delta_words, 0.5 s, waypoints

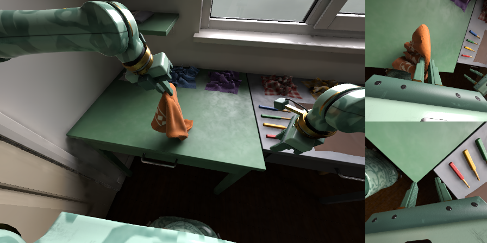R 316 380 206, 3 98 18, 62 -16 77, 41. L -49 268 329, 39 89 24, 92 -36 -16, 10. Base. Head 8 52. Camera 1265, 0 79 61, 100 0 0

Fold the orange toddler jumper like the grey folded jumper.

R right 0 tipaway 0 L left 21 down 5 away 23 tipnear 2 cw 1 tipleft 13 close 4 B500500500 E500499
